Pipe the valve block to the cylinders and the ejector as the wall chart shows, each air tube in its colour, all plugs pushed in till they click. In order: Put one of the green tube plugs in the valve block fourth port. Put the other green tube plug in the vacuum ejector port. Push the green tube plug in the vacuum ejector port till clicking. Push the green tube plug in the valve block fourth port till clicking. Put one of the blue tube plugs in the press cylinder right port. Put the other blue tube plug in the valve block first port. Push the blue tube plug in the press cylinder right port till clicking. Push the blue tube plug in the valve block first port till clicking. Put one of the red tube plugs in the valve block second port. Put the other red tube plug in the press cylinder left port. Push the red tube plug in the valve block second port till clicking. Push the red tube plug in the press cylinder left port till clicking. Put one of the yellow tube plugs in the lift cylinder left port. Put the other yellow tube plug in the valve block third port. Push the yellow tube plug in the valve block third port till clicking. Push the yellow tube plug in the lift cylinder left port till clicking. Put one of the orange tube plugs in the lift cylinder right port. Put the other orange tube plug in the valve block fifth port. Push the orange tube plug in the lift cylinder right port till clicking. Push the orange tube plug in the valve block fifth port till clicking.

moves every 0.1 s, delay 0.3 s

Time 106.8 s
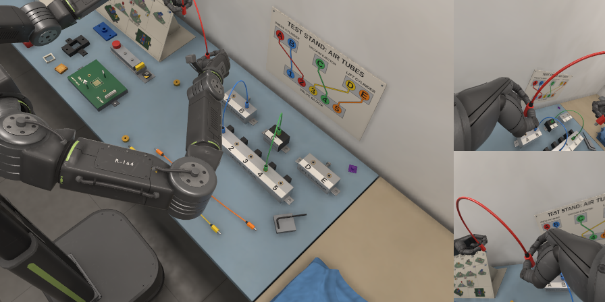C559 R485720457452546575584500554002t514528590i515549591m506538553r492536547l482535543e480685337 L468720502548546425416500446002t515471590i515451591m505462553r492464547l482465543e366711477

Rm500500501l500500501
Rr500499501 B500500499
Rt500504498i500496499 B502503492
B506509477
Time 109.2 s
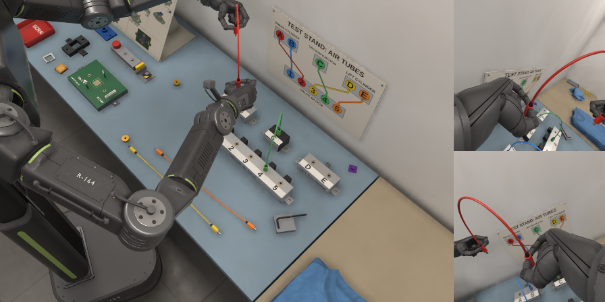C559 R506719432481545587598500521003t515528591i515549591m506538554r492535548l481535544e460687322 L505720479519545413402500479002t515471590i515451591m505462553r492464547l482465543e403708490

R499514500e501514502 L499513500e502512499
R498519500e501519502 L498519499e502518500
R498524500e501524502 L498524499e502522499
R498529500e501528503 L498529500e502525498
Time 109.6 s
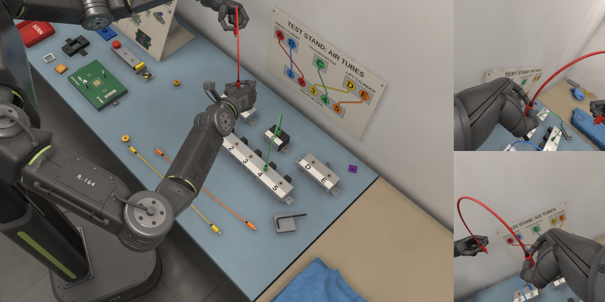C559 R506721432481545587598500521003t515528591i515549591m506538554r492535548l481535544e460688322 L505721480519545413402500479002t515471590i515451591m505462553r492464547l482465543e403709490

R498531500e501530503 L498531500e503526498
R499530500e501529503 L498530500e502526499
R498527500e501527502 L499528499e502525499
R498526500e501527502 L499527500e502525499
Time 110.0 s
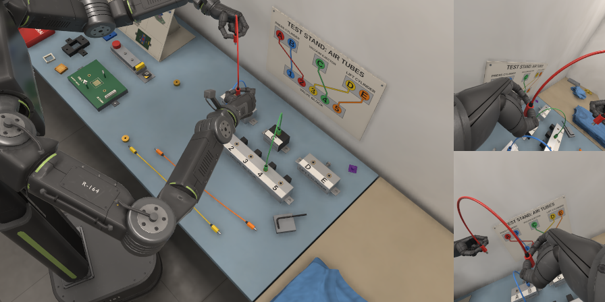C559 R506729432481545587598500521003t515528591i515549591m506538554r492535548l481535544e460695322 L505729479519545413402500479002t515471590i515451591m505462553r492464547l482465543e403716490

R498527500e501527502 L498526500e503525499
R498526500e501526502 L498525500e502525499
R499525500e501525502 L498525500e502525500
R499526500e501526502 L499526499e502525500
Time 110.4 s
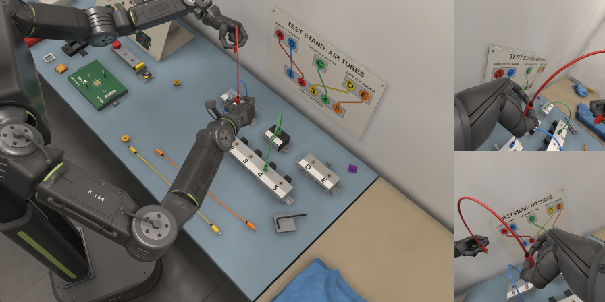C559 R506739432481545587598500521003t515528591i515549591m506538554r492535548l481535544e460705322 L505739479519545413402500479002t515471590i515451591m505462553r492464547l482465543e403725490

R499526500e501526502 L499526500e502525500
R498527500e501527502 L499527500e502526499
R498526500e501527501 L498526500e502526499
R498527500e501527502 L498527499e502526499
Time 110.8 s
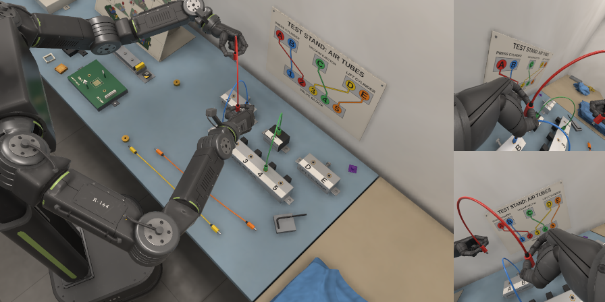C559 R506748432481545587598500521003t515528591i515549591m506538554r492535548l481535544e460714322 L505748479519545413402500479002t515471590i515451591m505462553r492464547l482465543e403733490

R499526500e501527502 L498526499e502525499
R499526500e501526502 L498525500e502524500
R499524500t499504499i501496498m500499501e501525501 L499524500e502524500
R498526500e501526501 L499526500e502525500
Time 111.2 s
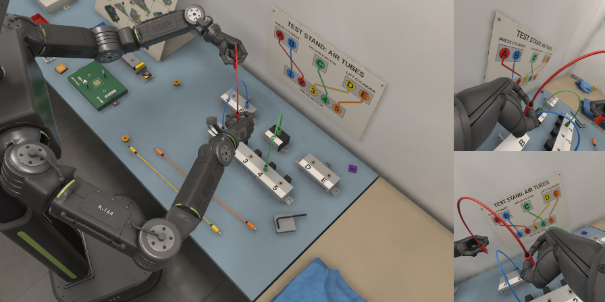C559 R506756432481545587598500521003t515528591i515549591m506538554r492535548l481535544e460723322 L505757479519545413402500479002t515471590i515451591m505462553r492464547l482465543e403742490

R498527500e501527501 L499526500e502526499
R498528500e501528502 L498527500e502527499
R499526500e501527501 L498526500e502526499
R499525500e501526501 L498525499e502525500
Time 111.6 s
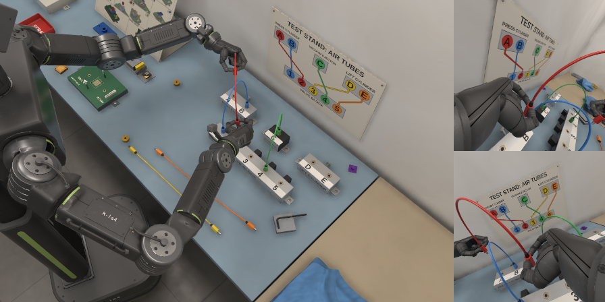C559 R506765432481545587598500521002t513528591i516549591m506537555r492535548l481535544e460731322 L505765479519545413402500479002t515471590i515451591m505462553r492464547l482465543e403751490

R499525500e501525501 L499525499e502525500
R499526500e501526501 L499526500e502525500
R498525500e501526501 L499525500e502526500
R499522500e502524500 L499522500e502526500
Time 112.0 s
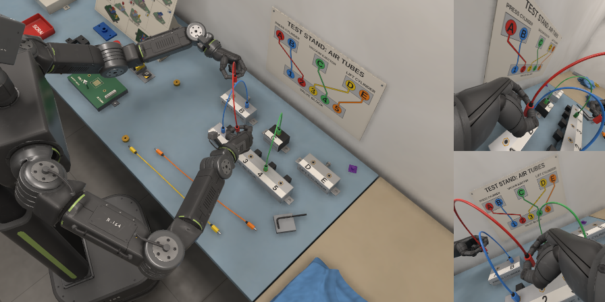C559 R506774432481545587598500521002t513528591i516549591m506537555r492535548l481535544e460740322 L505774479519545413402500479002t515471590i515451591m505462553r492464547l482465543e403760490

R499517500e502519500 L498517500e502521500
R499511500e502513501 L498511500e502514500
hold
hold
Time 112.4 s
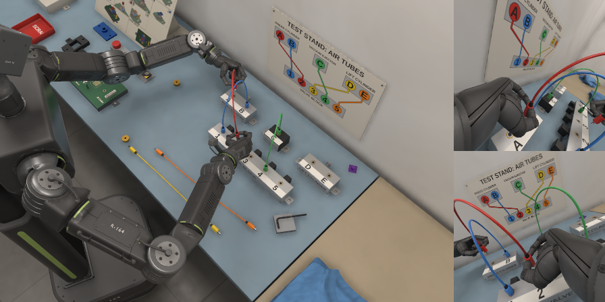C559 R506782432481545587598500521002t513528591i516549591m506537555r492535548l481535544e460749322 L505782479519545413402500479002t515471590i515451591m505462553r492464547l482465543e403769490

Lt500492496i502508496
hold
Rt501505498
hold
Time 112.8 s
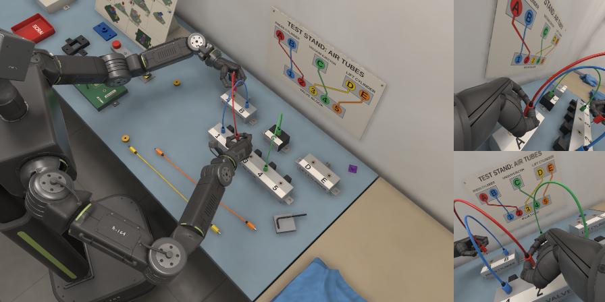C559 R506784432481545587598500521002t513528591i516549591m506537555r492535548l481535544e460752322 L505784480519545413402500479002t515471590i515451591m505462553r492464547l482465543e403773490

hold
Re498506501
Re495514501
Re491521501
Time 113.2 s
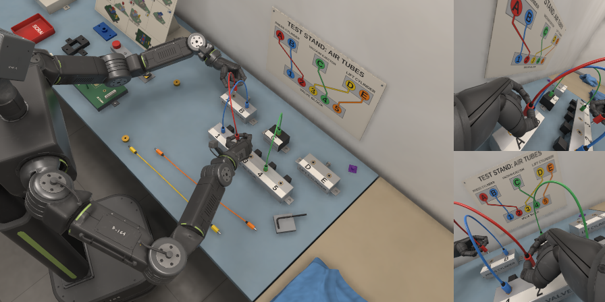C559 R506784432481545587598500521002t513528591i516549591m506537555r492535548l481535544e460752322 L505784480519545413402500479002t514471590i517451591m505462553r492464547l482465543e403773490

Re489527503
Re486531505
Re484534507
Re487527507
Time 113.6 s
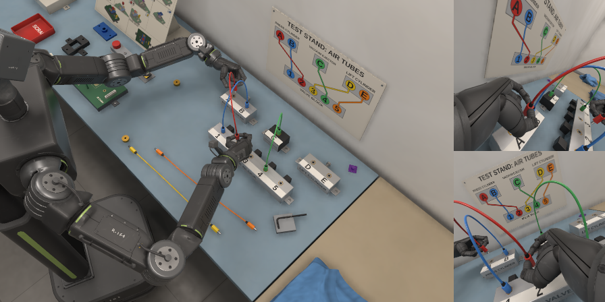C559 R506784432481545587598500521002t513528591i516549591m506537555r492535548l481535544e459755322 L505784479519545413402500479002t514471590i517451591m505462553r492464547l482465543e403773490

hold
hold
hold
hold
